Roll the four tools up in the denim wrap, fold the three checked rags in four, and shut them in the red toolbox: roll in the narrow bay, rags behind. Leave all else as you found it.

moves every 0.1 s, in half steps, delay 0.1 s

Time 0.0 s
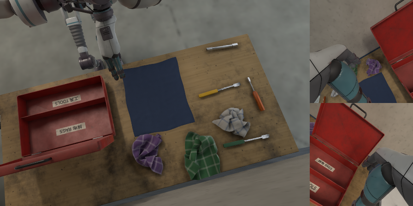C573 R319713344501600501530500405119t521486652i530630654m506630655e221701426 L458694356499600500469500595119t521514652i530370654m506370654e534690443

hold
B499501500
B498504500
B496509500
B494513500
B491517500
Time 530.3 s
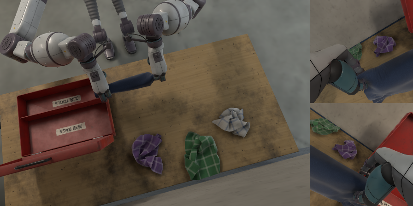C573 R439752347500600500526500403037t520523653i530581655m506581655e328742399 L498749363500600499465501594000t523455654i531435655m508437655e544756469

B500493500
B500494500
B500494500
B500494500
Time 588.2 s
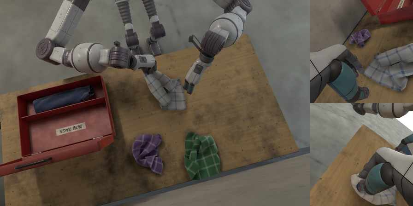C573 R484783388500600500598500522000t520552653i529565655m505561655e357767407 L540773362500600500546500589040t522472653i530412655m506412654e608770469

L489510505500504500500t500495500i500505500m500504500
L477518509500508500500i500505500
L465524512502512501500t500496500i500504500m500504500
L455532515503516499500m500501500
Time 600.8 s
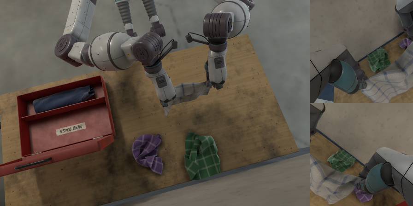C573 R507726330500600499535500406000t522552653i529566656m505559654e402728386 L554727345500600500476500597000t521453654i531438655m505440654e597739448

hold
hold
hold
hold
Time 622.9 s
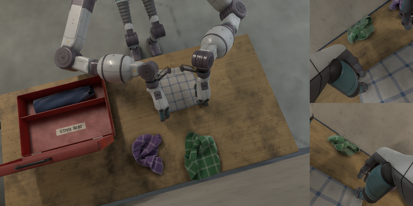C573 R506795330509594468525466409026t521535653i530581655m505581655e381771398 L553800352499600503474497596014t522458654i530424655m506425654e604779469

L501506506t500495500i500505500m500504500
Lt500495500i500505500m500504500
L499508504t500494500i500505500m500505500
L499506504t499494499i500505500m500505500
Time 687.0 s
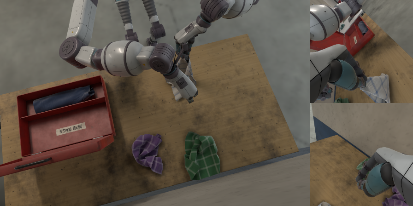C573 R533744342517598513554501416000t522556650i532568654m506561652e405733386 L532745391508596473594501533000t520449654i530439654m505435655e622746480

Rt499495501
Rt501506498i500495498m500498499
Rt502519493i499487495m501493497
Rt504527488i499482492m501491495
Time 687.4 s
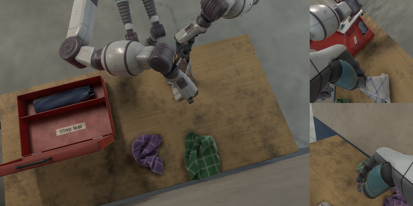C573 R533745342517598513554501416000t521550651i531567654m505567654e405733386 L532746391508596473594501533000t520449654i530439654m505435655e622747480

Rt503520491i499486494m501494497
Rt502511495i498492496m501498499
Rt501502499i497497499m500501501
Rt500495501i499501500m500503501
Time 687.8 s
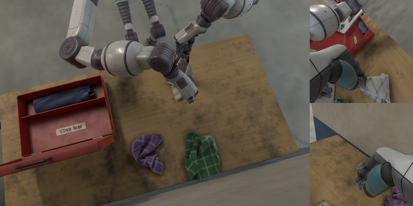C573 R533745342517598513554501416000t521556650i532565654m506563652e405733386 L532746391508596473594501533000t520449654i530439654m505435655e622747480

Rt500493501i500503501m500504501
Rm500503501
hold
R497502501t500496502i500503501m500503501 L504502501
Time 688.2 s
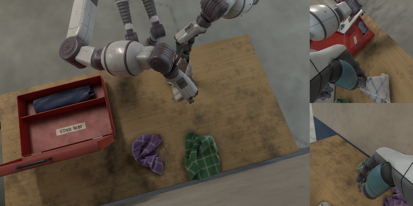C573 R533745342517598513554501416000t520549651i531568655m506567654e405733386 L532746391508596473594501533000t520449654i530439654m505435655e622747480

R492506502499502502500t500489502i500510501m500511501 L511508502502498501500
R481512504498504503500t500483501i500516500m500515500 L523516509506496502500
R469518506497504505500t500485501i499515500m500515500 L535526512508494503500
R458524505495506507500i499509500 L546534515511492502500
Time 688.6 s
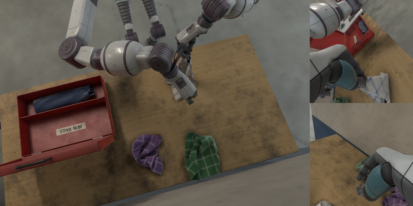C573 R532746342516598511553501415017t520539653i531577655m506576655e404734386 L534747392508596475594501534000t520449654i530439654m505435655e623747482

R452526506494508508500t501496500i499503500 L552538516512492504500
R452528506494508508500t501499500 L555540519512490504500
R455528505495508507500t501500500i500499499 L555542519512490504500
R463528508495508507500 L552546519512490504500
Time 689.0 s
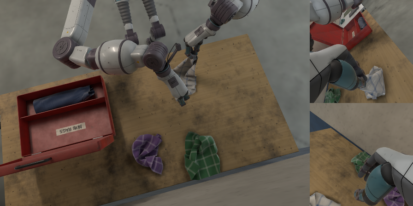C573 R522751343512599507549500413035t521530653i530586655m506585655e396736387 L544755395507598482592501540000t520449654i530439654m505435655e627750491

R470524508497506508500e475498505 L552548519509490504500e517506553
R476524510498504506500 L550550520508490503500e520506560
R480522508498504506500 L550548522508488503500
R483524510498504506500 L545550523507488505500
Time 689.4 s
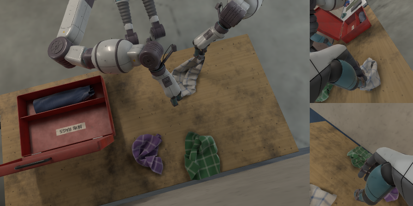C573 R515756344508600504545500411034t521530653i530585654m506585655e390736388 L555764400505599490589500546000t520449654i530439654m505435655e630752502

R483524510498506506500 L547550523507488505500
R483524510498506506500 L547552523507490505500
R483522510498504506500 L547550523508490503500
R484524509498504506500 L546550522508488503500
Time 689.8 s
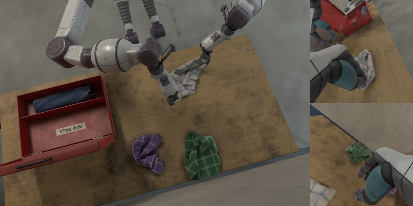C573 R511762347504600502541500409034t521530653i530585654m506585655e387738389 L565776405502600495584501554000t520449654i530439654m505435655e634754517

R484524509498506506500 L546550522505488503500
R483526510499508504500 L549548524503488502500
R483526510499508502500 L552546524503488502500e509484557
R483524510499510502500 L547540523502488501500e506482551
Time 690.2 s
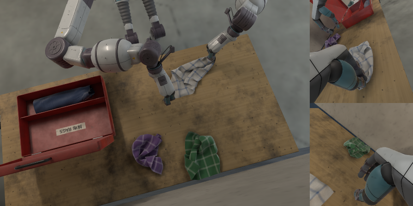C573 R508766348501600501538500407034t521530653i530585654m506585655e385739390 L574785410500600499580500560000t520449654i530439654m505435655e635754525

R484522509499512502500 L544532521502488501500
R490518508 L533522516501490498500
R493514503502506501500 L523514509
L509508504500498500500
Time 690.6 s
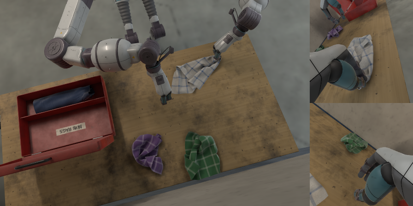C573 R505771350500600500531499405034t521530653i530585654m506585655e383742390 L583792414500600500575500567000t520449654i530439654m505435655e636751535

hold
hold
hold
R502502504500502500500t500502500i500498500m500498500 Lt505467485i499519491m502511494
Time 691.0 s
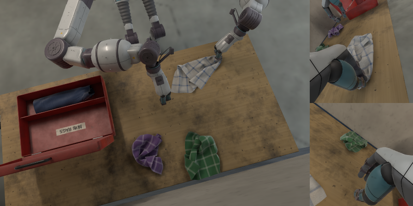C573 R505771350500600500530500405034t521530653i530585654m506585655e384742390 L584793414500600500574500567000t520449654i530439654m505435655e636751536

R505506506500508500500i500499500e507494497 Lt503483493i500504498m501501497
R512512511500516500500t501508499i500495499m500497499 Lt502506498i500487500m501488499
R517514514500522500500t500501500i500499500m500499500 Lt502511498i500480500m500487499
R522520520500528500500t500504499i500497499m500498499 Lt501521500i500482500m500483501
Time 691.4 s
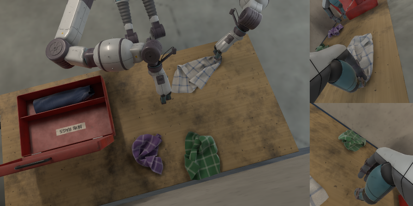C573 R506773352500600501522500403027t522535653i530582654m506583654e385741390 L584793414500600500574500567000t521449652i530433654m506429654e636751536

R525520524500532500500t499497501i500502501m500501501 Lt500516501i500488501m500490501
R526522525502534501500m500501500 Li500495500
R526522525502532501500e556504490 Lt500502500
R527522524502532501500e553488490
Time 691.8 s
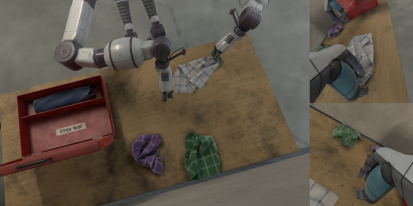C573 R511777356501600501500501400030t521533653i530583655m506583654e395744388 L584793414500600500574500567030t521467653i530417655m506416655e636751536

R526522523501534503500e553474490 Lm500501500
R525520524502534501500e555468491
R526522525500534500500e553468493
R526520523500532500500e552468495
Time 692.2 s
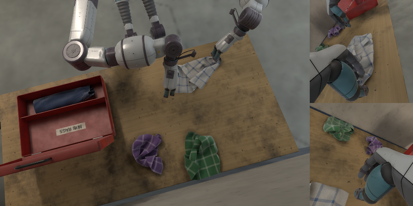C573 R516782361501600502476502403031t521532653i530583655m506584654e405740386 L584793414500600500574500567030t522467653i530417654m506417655e636751536

R524522521502532501500e554468496
R521524522502530501500e550472498 L502500501
R519524518502528501500e544472499 L504498501
R516526516500526500500e543472501 L506498502
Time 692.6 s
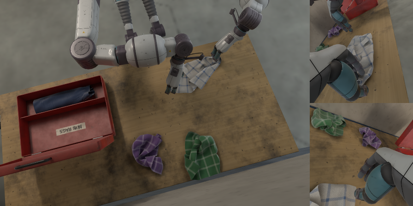C573 R521787366501600502455503411031t521532653i530583655m506584654e416734385 L584793414500600500574500567030t522467653i530417654m506417655e636751536

R514528512500524500500e540474501 L506498502
R514528512500522500500e535474502 L506498502
R512530511500520500500e532474503 L506498502
R510526510500518500500e529478503 L506498502
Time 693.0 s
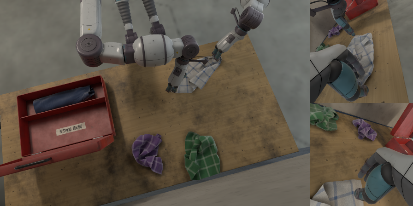C573 R524793368502600502441503419031t521532653i530583655m506584654e424729385 L585792415500600500574500567030t522467653i530417654m506417655e636751537

R509524508500516500500e525488503 L504498501
R505514506500512500500e518486503
R504510505e513486502 L502500501
R502502501500502500500e509490501
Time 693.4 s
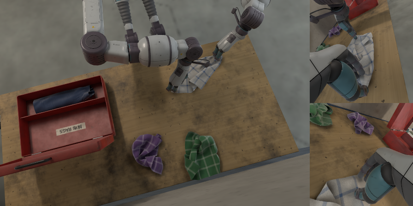C573 R525797370502600502433503426031t521532653i530583655m506584654e429725386 L586792415500600500574500567030t522467653i530417654m506417655e636750537

hold
hold
hold
hold
R500502500e502490501
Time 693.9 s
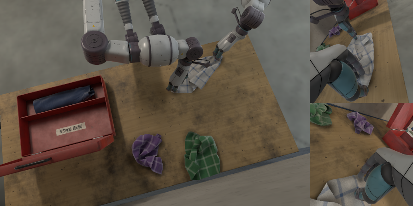C573 R525797370502600502433503426031t521532653i530583655m506584654e430724386 L586792415500600500574500567030t522467653i530417654m506417655e636750537

R501506498e506484502
R501508498e506486502
R500512500503500499500e506486502
R500510500e503482502
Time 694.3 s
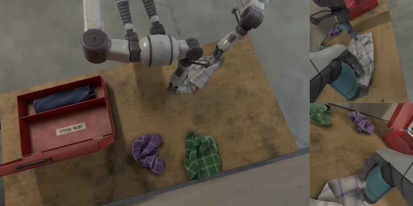C573 R525799370502600502433503426031t521532653i530583655m506584654e431722386 L586792415500600500574500567030t522467653i530417654m506417655e636750537

R500508500e503482502
R500500500e500500500
Re498508499
hold
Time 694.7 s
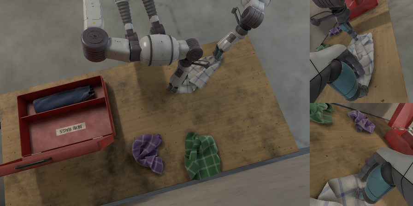C573 R525799370502600503433504426030t521532653i530583655m506584654e431719387 L586792415500600500574500567030t522467653i530417654m506417655e636750537

hold
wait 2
R502500501495500504500
R503500502491502506500e525480505
R503500502493502507500
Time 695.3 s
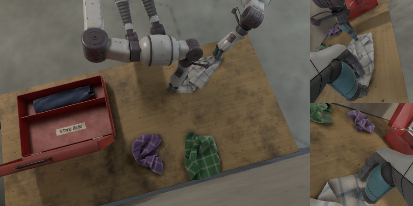C573 R525799370502600502433502426030t521532653i530583655m506584654e431720387 L586792415500600500574500567030t522467653i530417654m506417655e636750537

hold
hold
hold
hold
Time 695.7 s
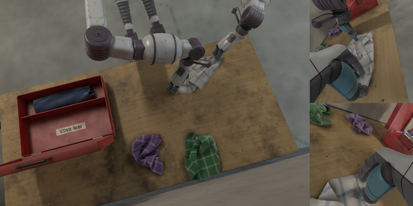C573 R525799370498600498432498427031t521532653i530583655m506584654e435717387 L586792415500600500574500567030t522467653i530417654m506417655e636750537

hold
R502502501
R500504500
R500506500
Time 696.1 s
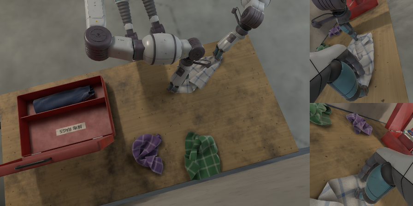C573 R525799370498600499432498427031t521532653i530583655m506584654e435717387 L586792415500600500574500567030t522467653i530417654m506417655e636750537

R500508500
Rt501500500
R498506499
Rt501500500
hold
R500506500
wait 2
Rt500504500i500496500m500497500
R500506500t500505500i500494500m500495500
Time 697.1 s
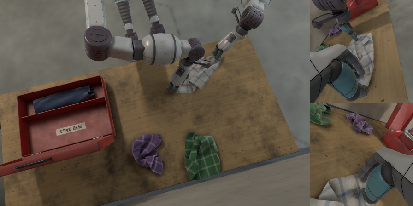C573 R525800370499600499432498427030t521533653i530583655m506584654e434718387 L586792415500600500574500567030t522467653i530417654m506417655e636750537

R502506501
R502506501t500505500i500494500m500495500
R502506501t500505500i500494500m500495500
R502506501t501505500i500494500m500495500
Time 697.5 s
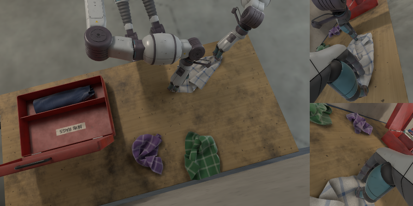C573 R526800370499600499432498427021t521536653i530577655m506578654e435718387 L586792415500600500574500567030t522467653i530417654m506417655e636750537

R501506503t501506500i500494500m500495500
R501506503t501506500i500494500m500495500
R502506501t500506499i500493499m500495500
R502506501t500507499i500493499m500495500
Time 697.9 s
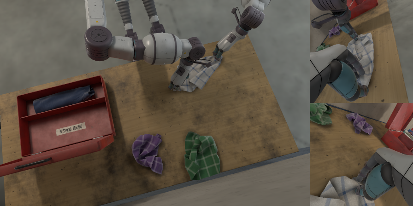C573 R526799371499600499432498427010t521541654i530570655m506572654e435718387 L586792415500600500574500567030t522467653i530417654m506417655e636750537

R502506501t500506500i500494500m500495500
R502506504t500505500i500495500m500495500
Rt500506500m500495500
Rt500507499m500494500
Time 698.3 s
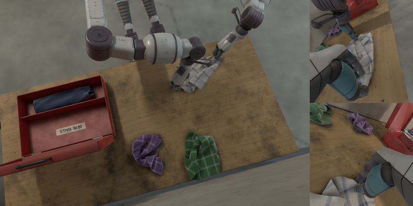C573 R527799371499600499432498427000t521546654i530564655m506566655e436718388 L586792415500600500574500567030t522467653i530417654m506417655e636750537

Rt501509498i499493498m500498499
Rt502521492i499485494m501494496
Rt504533486i498478490m501491494
R500506500t504535485i498475489m501490495
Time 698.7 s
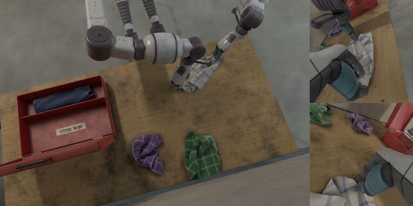C573 R527799372499600498432498427000t521547654i531564655m506562654e436718388 L586792415500600500574500567030t522467653i530417654m506417655e636750537

Rt505529487
hold
hold
hold
R500500500500496500500 L500494500
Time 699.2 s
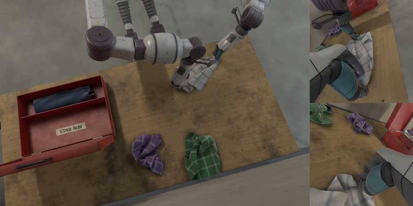C573 R527800371499600498432498427000t519554652i530561655m506560653e436718388 L586792415500600500574500567030t522467653i530417654m506417655e636750537

R498494499500492500500 L502486501
R498486496501486498500e486466503 L503474499
R496476495501480498500e484444506 L501466498500498500500
R495470494499472497500e472444505 L498460492500494500500
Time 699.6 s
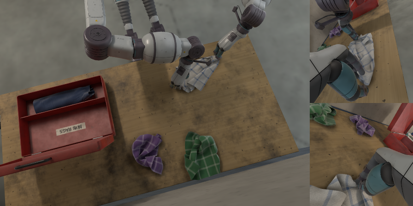C573 R526797371499600499439498421000t519554652i530562655m506560653e434712388 L587787415500600500574500568030t522467653i530417654m506417655e636750537

R492474494499468497500 L493464485500488500500
R487478491499466494500 L485474473500482500500
R487486491500466493500 L476488464500476500500
R487488491498466492500 L472496456500472500500
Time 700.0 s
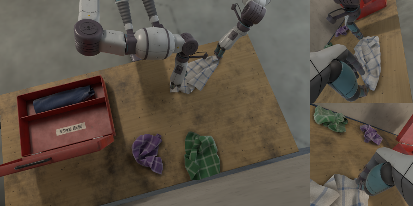C573 R525793370502600498456499410000t519554652i530561655m506560653e427707388 L585782411499600500567500574030t522467653i530417654m506417655e636749534

R487488491498466492500t503501500i500497499m500503501 L470498455500470500500
R487490491498466492500i500500499e429512497 L470500455498470499500
R487490491500466490500m500503501e427510500 L469498454498470499500
R487492491500464490500t503508498i499494497m501500500 L469500454498470499500
